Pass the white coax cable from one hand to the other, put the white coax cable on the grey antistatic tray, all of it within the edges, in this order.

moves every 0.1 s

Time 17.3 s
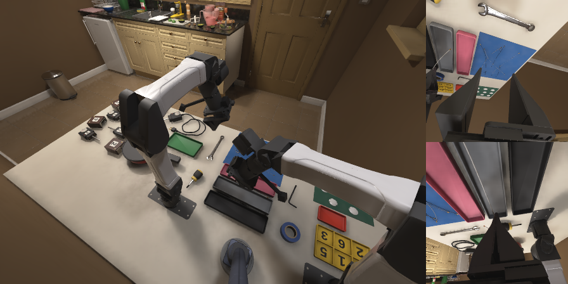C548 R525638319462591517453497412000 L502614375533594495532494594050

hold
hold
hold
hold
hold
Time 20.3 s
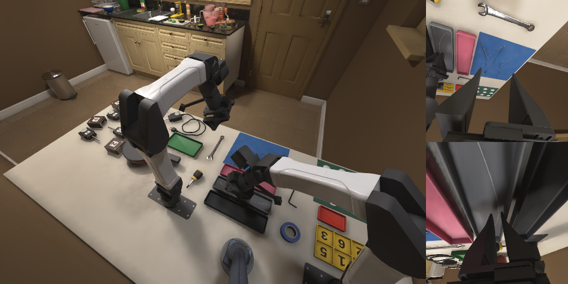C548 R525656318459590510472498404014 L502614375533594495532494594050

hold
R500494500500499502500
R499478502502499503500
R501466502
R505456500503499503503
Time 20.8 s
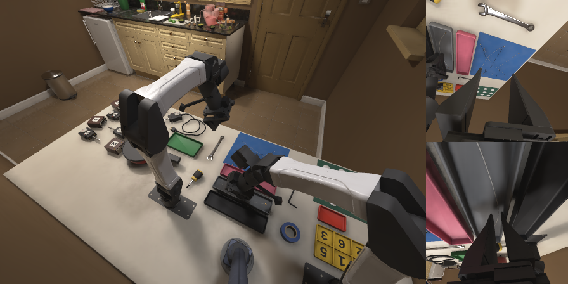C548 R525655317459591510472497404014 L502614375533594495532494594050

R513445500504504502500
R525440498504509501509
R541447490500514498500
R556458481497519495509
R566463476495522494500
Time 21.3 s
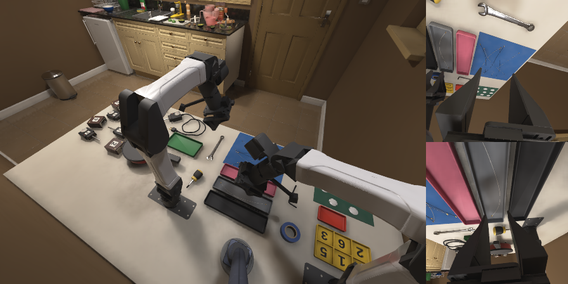C548 R534638316459589517462500407034 L502614375533594495532494594050

R570466472495524494509
R572470469494525493500
R570471470494525494507
R562468475495523495500
R554467480497520496500
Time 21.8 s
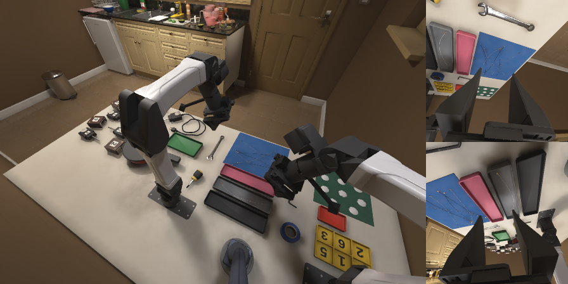C548 R556625310466591525439499421050 L502614375533594495532494594050

R542472483498516497500
R530476488499512498500
R519481492
hold
hold
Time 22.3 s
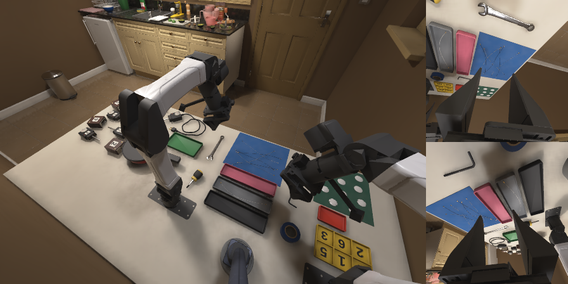C548 R564620307470592526431498427050 L502614375533594495532494594050

hold
hold
hold
hold
hold
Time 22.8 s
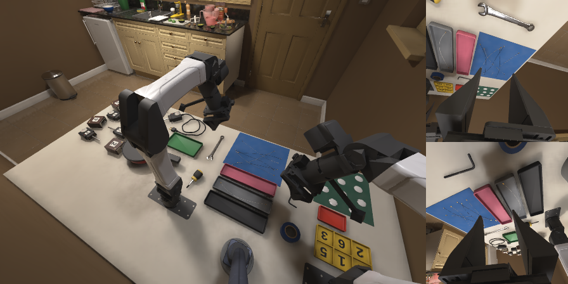C548 R564620306470592525431497428050 L502614375533594495532494594050

hold
hold
hold
hold
hold
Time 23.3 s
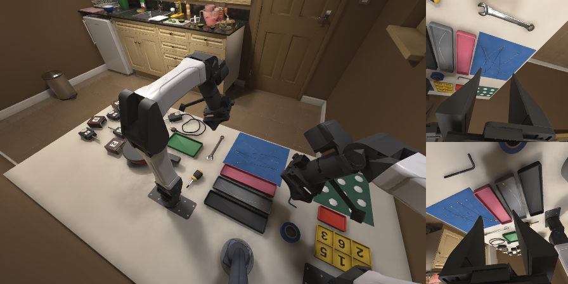C548 R564620306470592525431497428050 L502614375533594495532494594050

done
